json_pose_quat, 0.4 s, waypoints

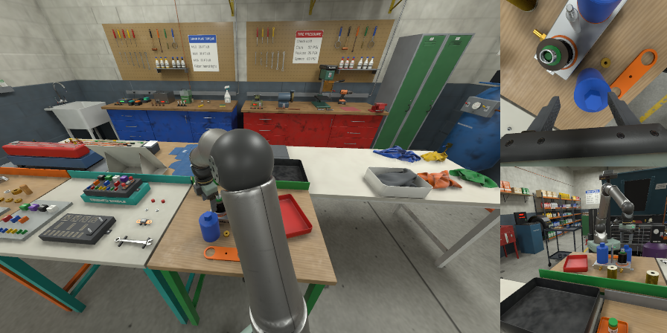R 527 -30 178, 0 0 -100, -100 -10 0, 74. Base. Camera 6 102 694, 70 -46 -55, -54 -84 0
{"arm": {"position": [0.527, -0.030, 0.178], "rotation": [0.001, -0.740, 0.673, -0.002], "gripper": 0.074}, "base": [0.000, 0.000, 0.000]}

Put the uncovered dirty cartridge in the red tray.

{"arm": {"position": [0.579, -0.086, 0.165], "rotation": [0.000, -0.525, 0.851, -0.001]}}
